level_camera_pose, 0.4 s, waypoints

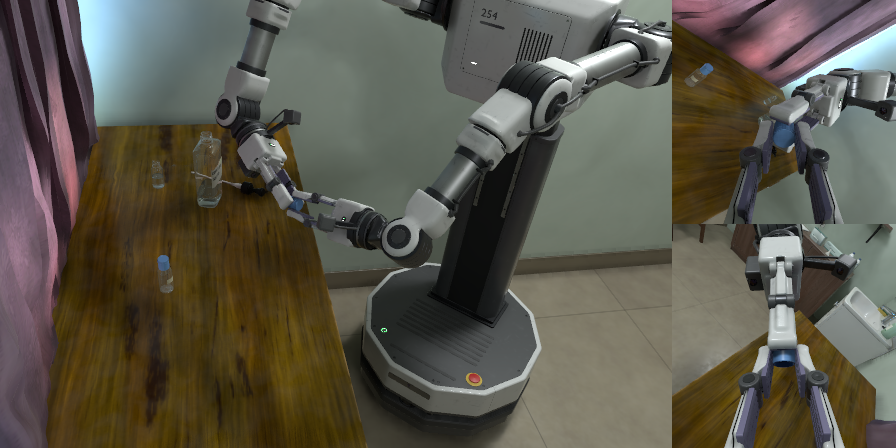R -34 637 879, 52 36 -78, -56 -55 -62, 22. L -14 636 864, -80 15 58, 23 -82 52, 22. Camera 906, 5 61 79, 100 -8 0
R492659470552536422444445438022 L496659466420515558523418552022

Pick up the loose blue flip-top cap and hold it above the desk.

R492659470552536422444445438046 L496659466420515558523418552016
